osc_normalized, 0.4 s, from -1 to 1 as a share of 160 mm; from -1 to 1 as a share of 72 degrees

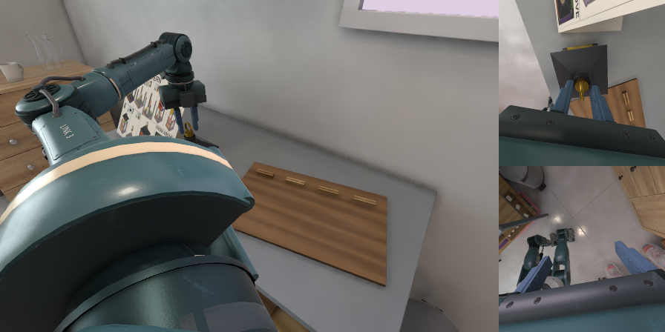R 270 -353 1143, 0 0 -100, 0 -100 0, 110. L 188 714 999, -1 0 -100, 100 5 -1, 31. Base. Head 64 37. Camera 68 78 1329, 35 72 -60, 90 -44 0

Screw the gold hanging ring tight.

[0.000, 0.000, 0.000, 0.000, 0.000, 0.000, -1.00, 0.000, 0.000, 0.000, 0.000, -0.003, 0.163, 0.52, 0.000, 0.000, 0.000, 0.000, 0.000]
